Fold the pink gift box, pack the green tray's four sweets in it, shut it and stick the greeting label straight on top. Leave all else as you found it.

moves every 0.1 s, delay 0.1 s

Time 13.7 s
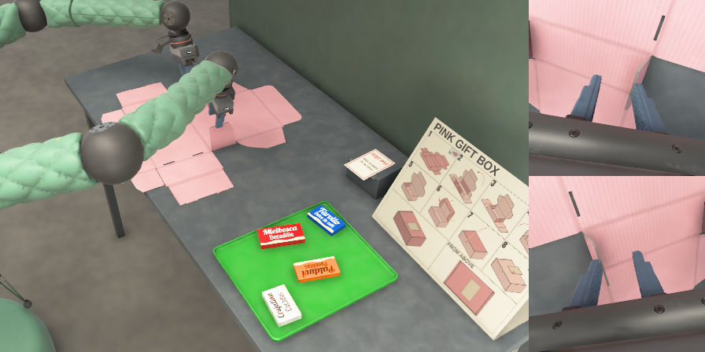C541 R460745593485595529456468584039e425669460 L438745634515595471456533584039e307705679

R491516517511500506500 L509517481490500494500
R491511514510500504500 L506511483491500495500
R490512510507500503500 L504512485493500496500
R492515508504500502500e503520512 L503516488496500497500e508517494
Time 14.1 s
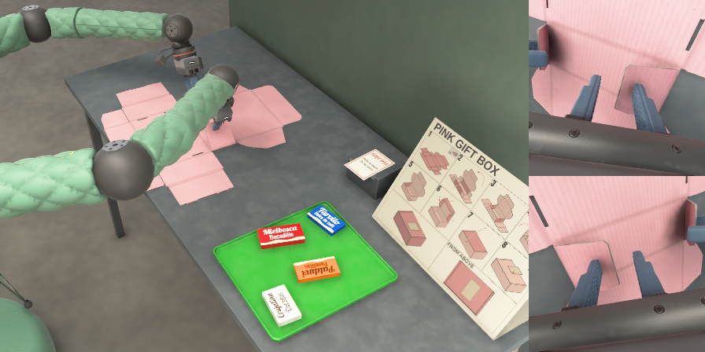C541 R456754601478588542460453578040e427681459 L442754627522588458459548578040e307715679

R495517506 L503518492e510512493
R497516504 L502516495
R498514502 L501513497
R499511501 L500510498
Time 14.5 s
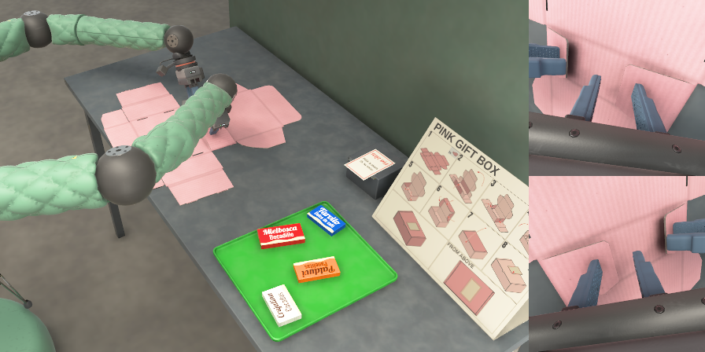C541 R454760603477587544460450577040e427683461 L443760624523586456460550577040e307718678

R499507500 L500507498
R500505499 L500505499
R502496494 L497496504
R506486487 L493486511
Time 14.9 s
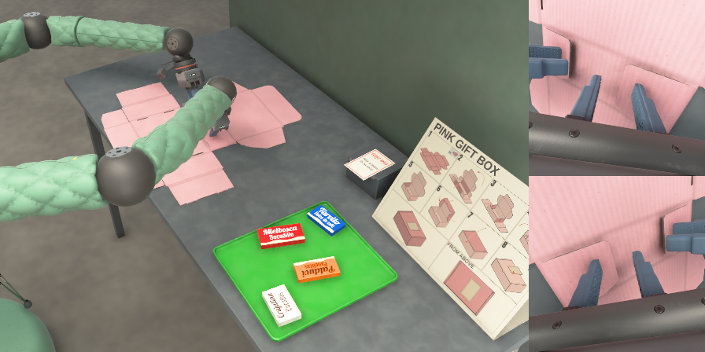C541 R454761603477587544460450577039e428685461 L444761624524587456460550577039e308719678

R511477478 L488477520
R512470473e499492484 L485470524
R513466468497500498500 L482466529503500502500e492482506
R515465466494500496500 L481465531506500504500
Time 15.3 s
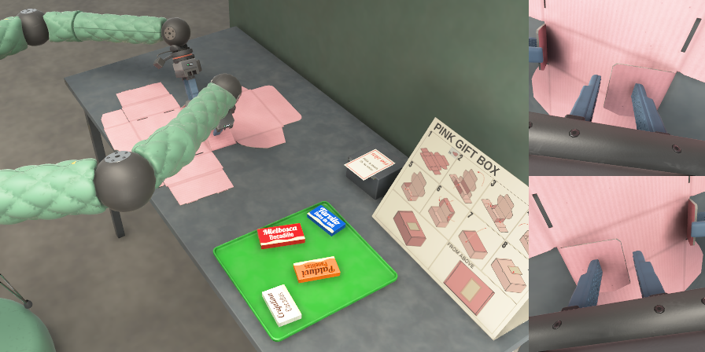C541 R458754596477587544460450577040e427681454 L440754631524586456460550576040e303716681

R514470467493500496500 L482469530507500504500
R510479468494500497500 L480479525506501503500
R496488463493500497500 L468488516507501503500
R480495454492500496500e494484473 L451495509508500504500e471491513
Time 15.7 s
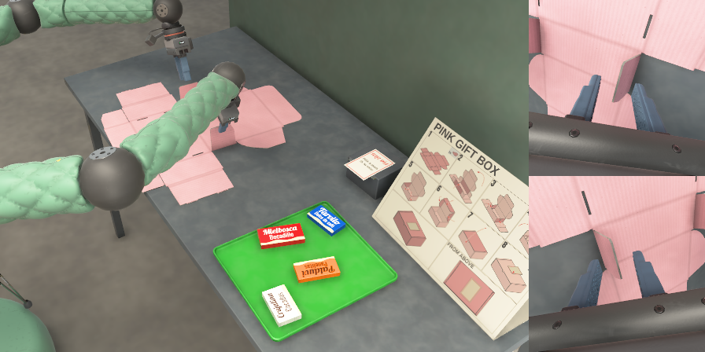C541 R463743583481591537458459581040e425673446 L432743643519591463458542580040e297707685

R461505453491500495500e493484472 L440505495509500505500e465494514
R451514458491500495500e493487476 L437514483509500505500e467500512
R446522462490499496500e494491482 L438523476509500505500e470504510
R447524463490499496500e494491484 L439524476509500505500e472504509
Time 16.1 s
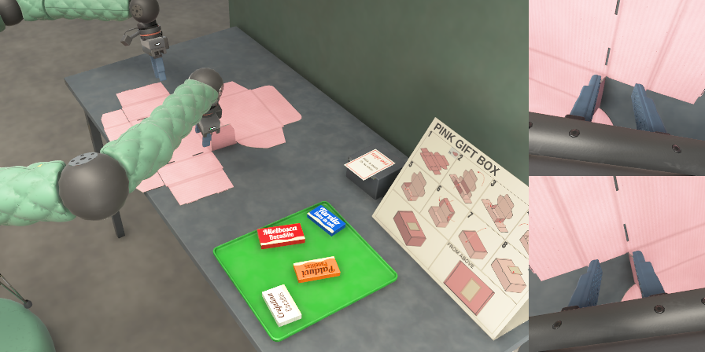C541 R451744566488596526456471585040e421665432 L410744642514596474456529585040e281704691

R446524463491500496500e494491486 L439524476509500506500e474504507
R448521463491500496500e495492489 L441521477508500506500e477504506
R455517468492500497500e496493494 L450518479507500504500e482504504
R468512477494500498500e499497499 L464512485505500503500e489503502
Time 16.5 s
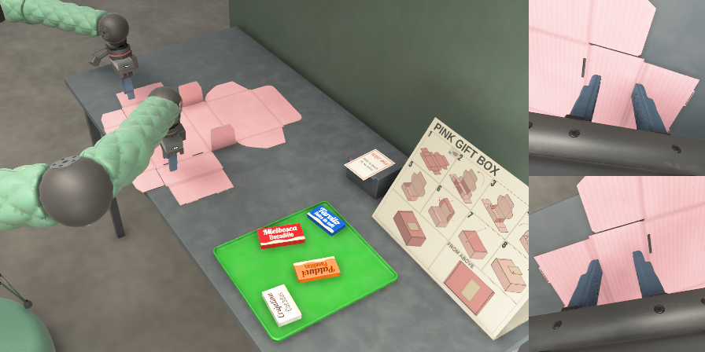C541 R429754551494599514455485588040e418659423 L386754633507599487454515587040e268705695

R483507488497500499500e501500503 L480507492
hold
hold
L500499498
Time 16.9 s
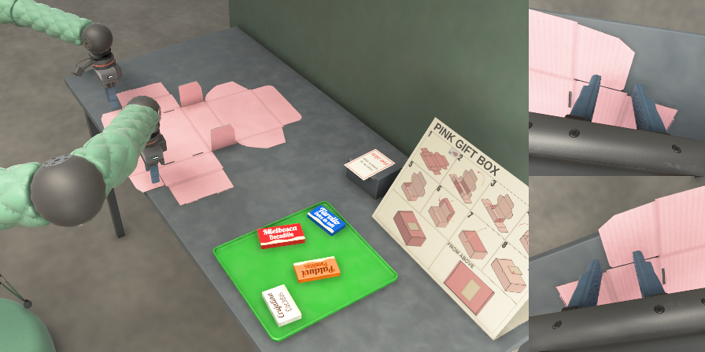C541 R421758545496600508454491588040e417657422 L376758630505599491453510588040e263705696

hold
hold
R499498499 L499498499
R499497499 L499497499
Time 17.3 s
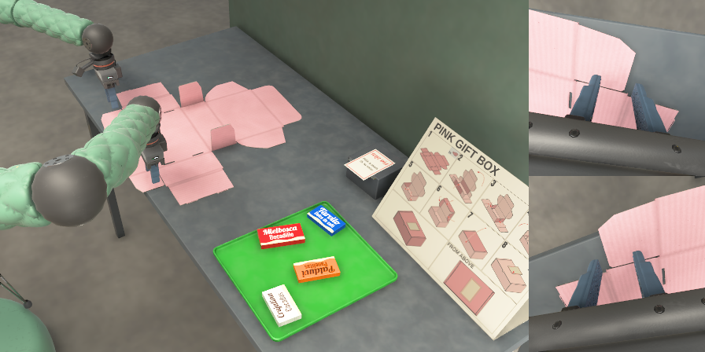C541 R421758545496600508454491588040e417657422 L376758629505599491454510588040e263705696

hold
hold
R499499499
hold
R499506499 L499505499
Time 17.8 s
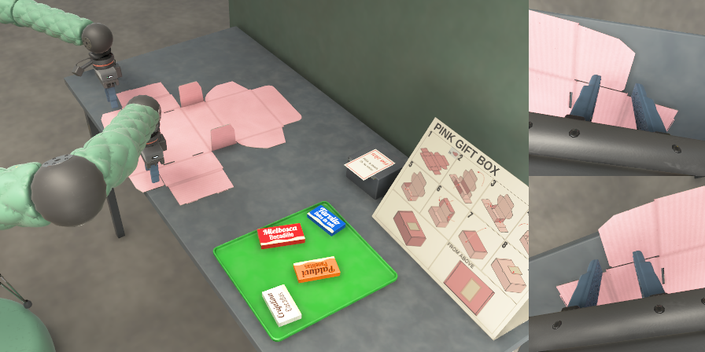C541 R420757545496600508454491588040e416657421 L376757629505599491454510588040e263705696

R499519499 L499519499501501500500
R498527499500499500500 L499527499
R499522499 L500521499
R499511500 L500510498
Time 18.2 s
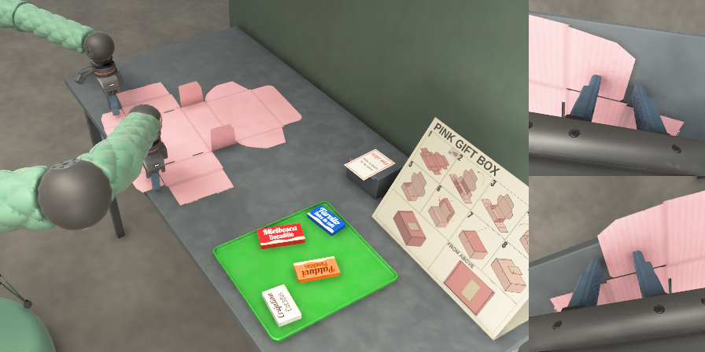C541 R420765545495600508454491588040e418661423 L376765629504600492454510588040e263708696

R498502501 L500503497
R497502504e503502510 L501502494
R494501508e503501514 L503501490
R493501510 L504500488
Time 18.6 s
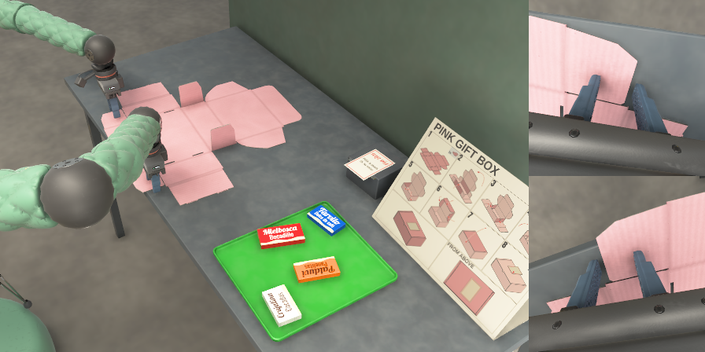C541 R420766545496600507454492588041e419661424 L376766629504600493454509589041e264709696

L503500492
R497499504 L502499494
R497497504 L502496494
R497494504503500501500 L502494494
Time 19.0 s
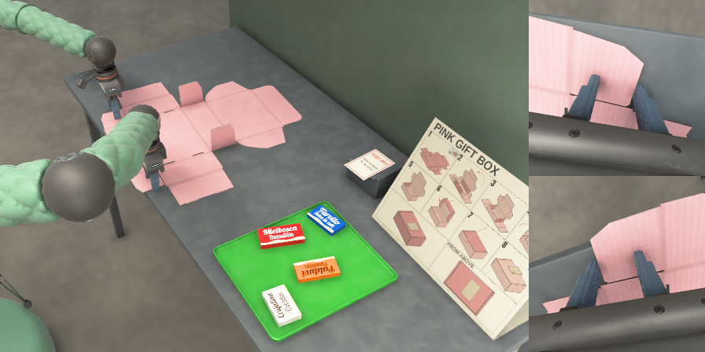C541 R419766546496600506454493588043e419660427 L377766627504600493454508588043e266709695

R496491504503500501507 L501491493498500499507
R496488505 L501489493
R495488505 L502488492e506497499
R495487506 L503488492e508497498
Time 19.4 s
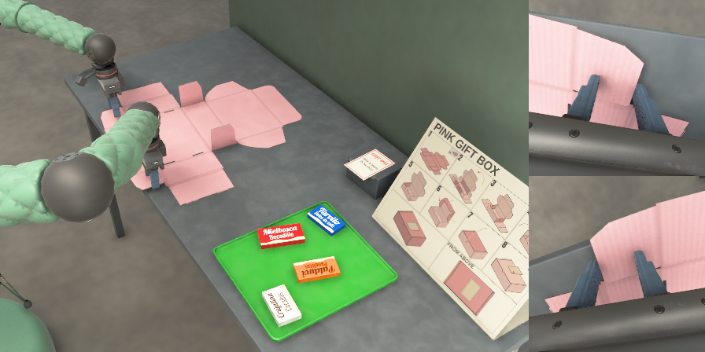C541 R419764547496600507454493588043e418659426 L377763627504600494454507588043e267708695

R495487507 L503488491e508497499
R494487508e500500506 L504488490
R494488509e501500507 L504487489
R493485512 L506484486
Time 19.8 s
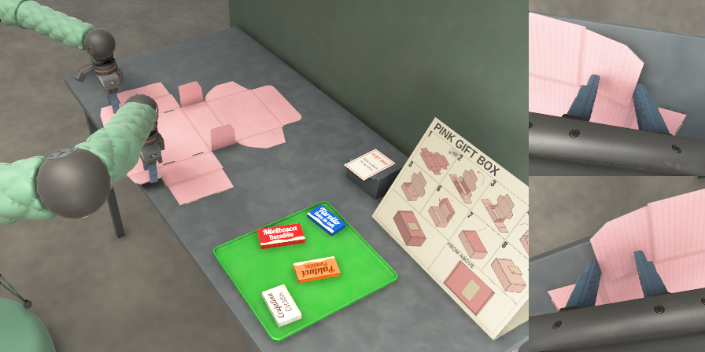C541 R418758548497600506454493588043e417658426 L378759626503600494454507588043e268705695

R492488513 L506488485
R491488515504500502500 L507488483496500498500
R490487518507500503500 L509488481493500497500
R489489520510499505500 L510489479491501495500
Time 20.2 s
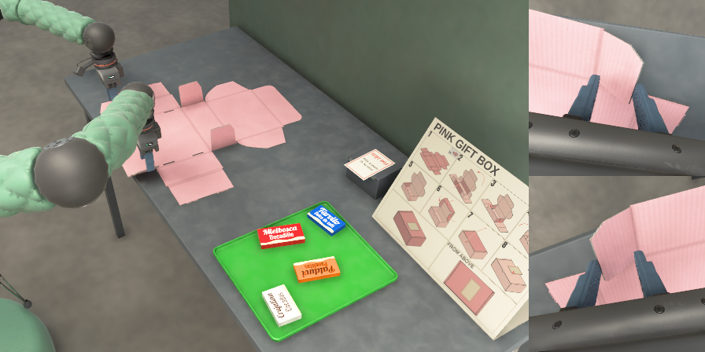C541 R416752552496600507454492588043e417654429 L380752622504600493454509588043e271702694

R488492520511499506500 L510492477489501494500
R488496521511499506500e506516500 L511495477489500494500
R488499521511500505500e505513503 L511499477490500495500
R487502522511500505500 L511502477490500496500
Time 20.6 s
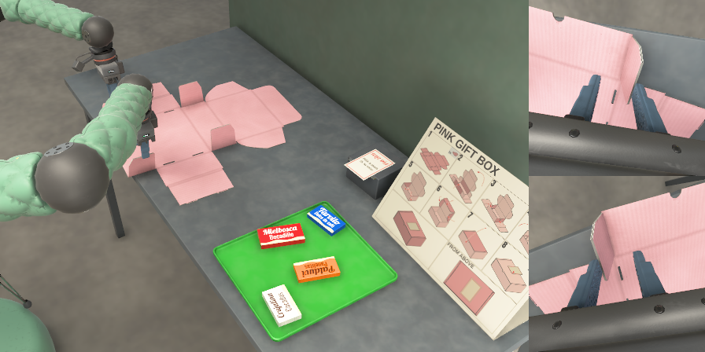C541 R412746560490598519455478587041e418656428 L384746614511598481455522587041e273703694

R488506521510500505500 L511505477490500495500
R488510520510499506500 L510509478489500495500
R489515519511499506500 L510514479489500494500
R489520518511500505500 L509519480490500495500
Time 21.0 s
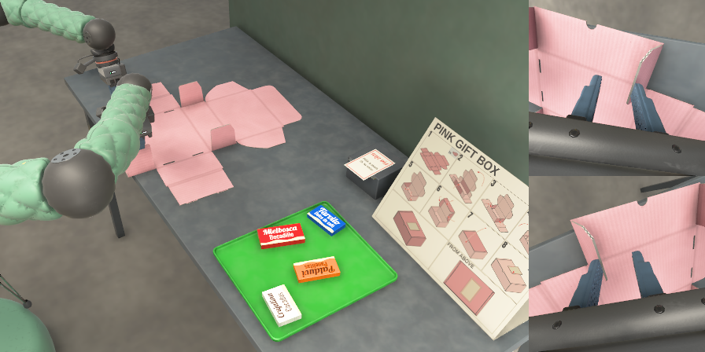C541 R408746568483593531456465583040e419660429 L388747606516594469457535583040e275706693

R490514517510500505500e508523504 L508514482490500494500
R489512513509500504500 L505513483492500495500
R491515509506500502500 L503515487495500497500
R494517507504500501500 L503517490497500498500
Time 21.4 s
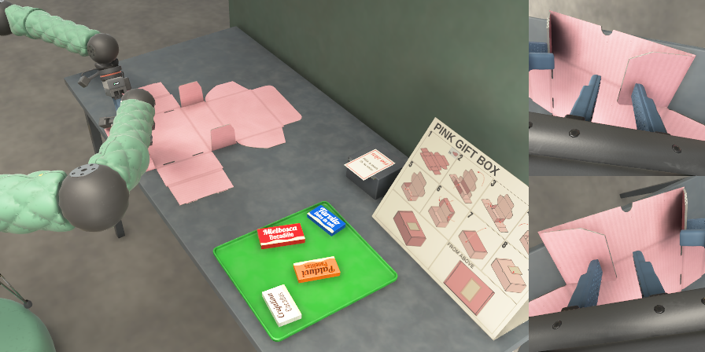C541 R405754575478588543459452577040e422669430 L392754599522588458460548578040e275714693

R497517505 L503517493
R498515504 L502516496
R498512502 L501512497e505505498
R498509501 L500508498
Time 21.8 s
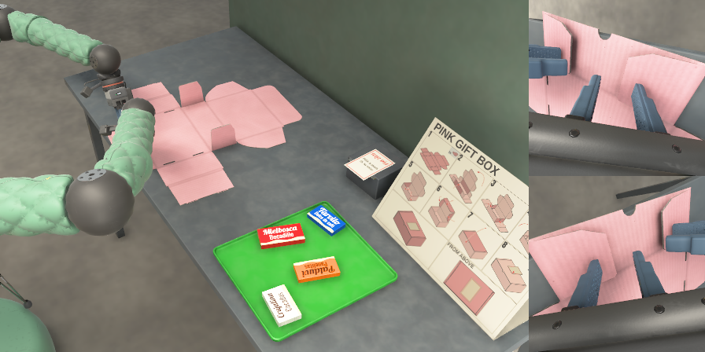C541 R403761577477586545459450576040e424674432 L393761597523587456460550577040e276719692

R498507500
R499502497e501503503 L498501500
R502492492 L495492506
R506482484 L491482514
